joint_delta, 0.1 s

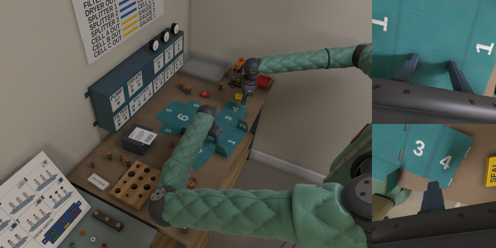R joints 37 69 -54 109 74 -78 0, 652 -456 89, 0 11 -99, 57 -82 -9, 0. L joints 58 14 -85 90 64 -69 -17, 688 -197 17, 0 -31 -95, -100 2 0, 60. Torso joints 781. Camera 232 676 1034, 41 -60 -69, -81 -58 1

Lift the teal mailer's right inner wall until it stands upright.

R495500517463517501609500 L495498497494496508497501
